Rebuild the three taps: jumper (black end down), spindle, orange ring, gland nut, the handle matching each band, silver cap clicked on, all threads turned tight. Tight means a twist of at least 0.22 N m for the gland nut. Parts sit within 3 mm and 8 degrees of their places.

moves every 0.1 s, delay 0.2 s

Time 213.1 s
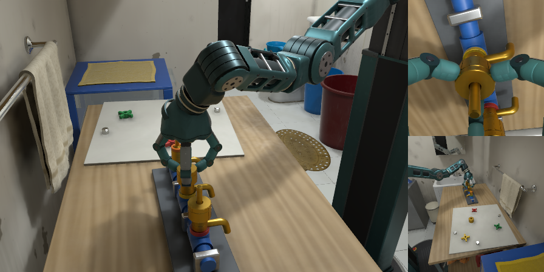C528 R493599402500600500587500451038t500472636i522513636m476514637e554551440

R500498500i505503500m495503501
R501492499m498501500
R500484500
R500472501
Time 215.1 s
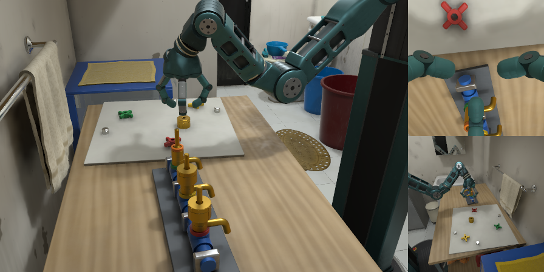C528 R488592467500600500587500451049t500468636i528516636m472516636e551576475

R496520555500499500500
R495522553
R496525548
R498525535
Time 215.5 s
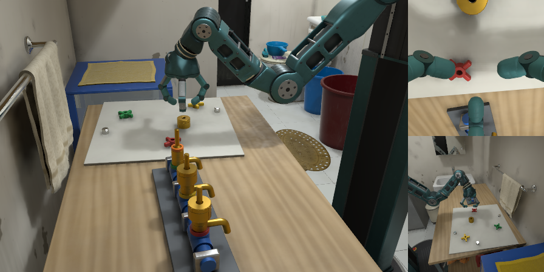C528 R486600490500600500588499452049t500468636i528516636m472516636e554582488

R499523520
R499514508
hold
hold
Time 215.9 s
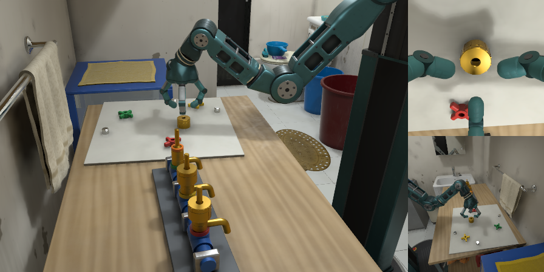C528 R485610505501600500588499452049t500468636i528516636m472516636e558585496

hold
hold
R500510499
R501521499501499501500t500502500i497498500m502499500
R501525499t500505500i495497500m504497500
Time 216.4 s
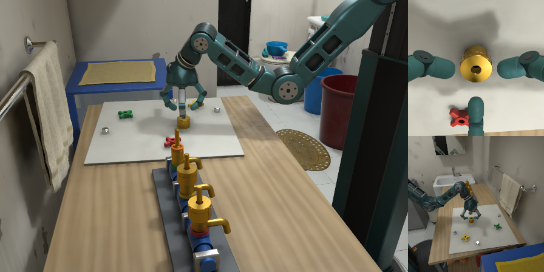C528 R485611505500600500588500452049t500468636i528516636m472516636e558586496

R500521499
R500512500i496498500m504498500
Rt500505500i496498500m504498500
Ri496498500m504498500
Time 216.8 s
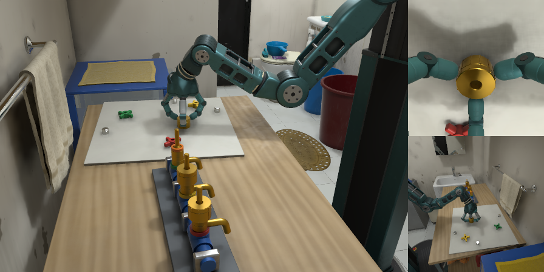C528 R485619505500600501588501453041t500472636i525514636m475514636e561588496

Rt500499500i499500500m501500500
Rt500504497i492495495m508495495
Rt500510493i484491489m516491489
R499499500t500515491i480488485m520488485
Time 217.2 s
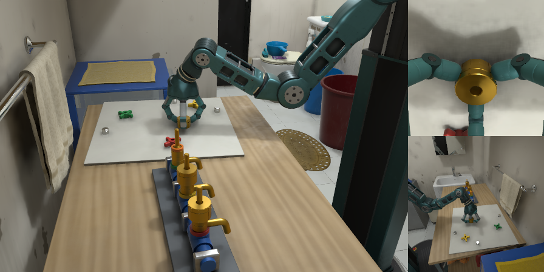C528 R485620505499600501588501453036t500474637i522513637m477513637e562588496

R500493500
R500485499
R500475498
R500466495
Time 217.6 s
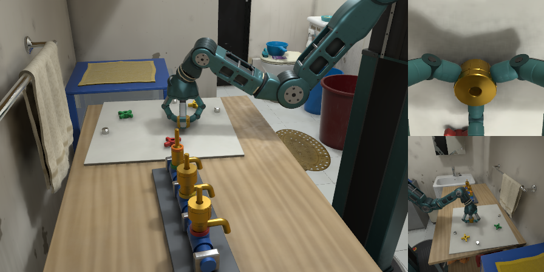C528 R485620505500600501588501453033t500475635i521512635m478512635e562588496

R500460485500498500500
R500458473500496500500
R501463462500495499500
R501470455500494499500
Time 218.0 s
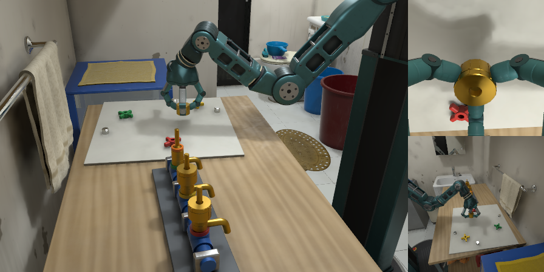C528 R485605501499600501589501454033t500475635i521512635m478512635e555583493

R501477451500493499500
R501482449500493500500
R501485448500493500500
R501487447499493500500
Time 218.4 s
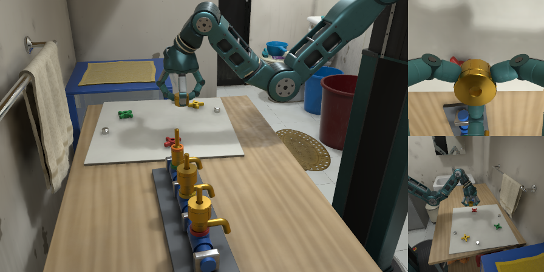C528 R485593483500600501593501463033t500475635i521512635m478512635e551578483

R501488446499493500500
R501488446500493500500
R501488447500493500500
R501488448500493500500
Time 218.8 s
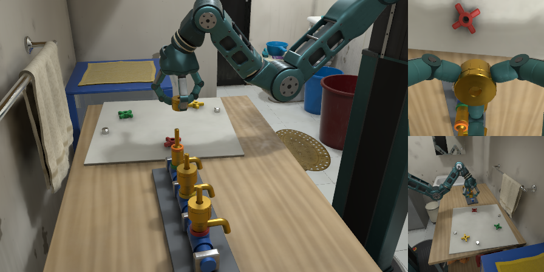C528 R486589463500600500596501471033t500475635i521512635m478512635e550575475

R501489448499493500500
R501489450499493500500
R501490460499494500500
R501493472500496500500
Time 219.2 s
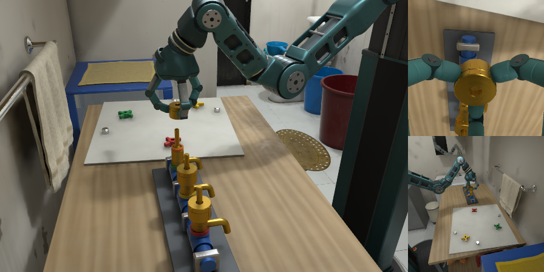C528 R486584439500600501598500482033t500475635i521512635m478512635e549566460

R500496486500498501500
hold
R500499501499500500500
hold
